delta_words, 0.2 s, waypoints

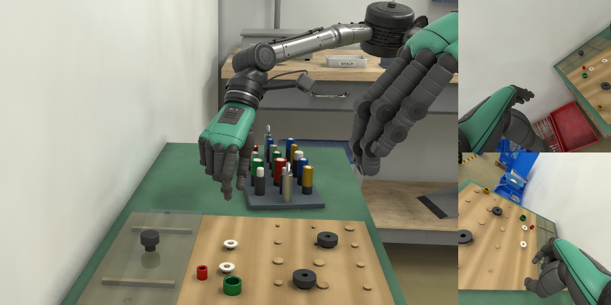R 11 331 828, 0 100 1, -45 2 -89, 17, tips 15 24 125, 15 70 125, 7 43 74, -10 40 66, -22 39 60. L 168 132 406, 0 100 -1, 100 0 -2, 96, tips 15 12 123, 21 -106 124, 4 -106 125, -13 -107 122, -28 -104 102. Base. Camera 1227, 0 31 95, 100 -1 0

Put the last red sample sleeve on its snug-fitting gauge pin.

R left 15 down 8 near 53 ccw 4 tipleft 1 open 1t500500500i499500500m500500500r500500500l500500500 L right 0 B500500500
